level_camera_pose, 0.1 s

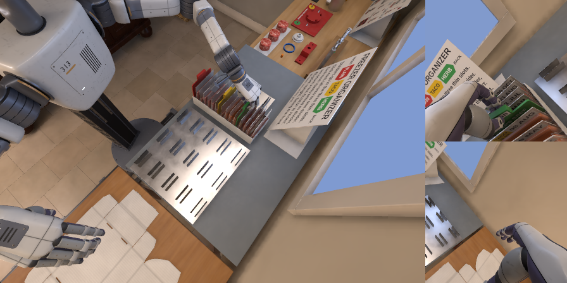R -285 441 -20, 0 100 0, 93 0 -37, 96, tips 15 -12 123, 21 106 124, 4 106 125, -13 107 122, -28 104 102. L 153 719 439, 15 99 9, -76 6 65, 6, tips 15 -37 124, 24 -58 125, 7 -59 124, -10 -43 56, -22 -42 51. Base. Camera 906, 1 94 35, 100 -1 0
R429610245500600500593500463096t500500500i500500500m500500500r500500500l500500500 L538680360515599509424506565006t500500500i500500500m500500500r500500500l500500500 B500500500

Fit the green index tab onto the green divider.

L539681360512599505424506564000t503478491i498511496m499511495l501501501
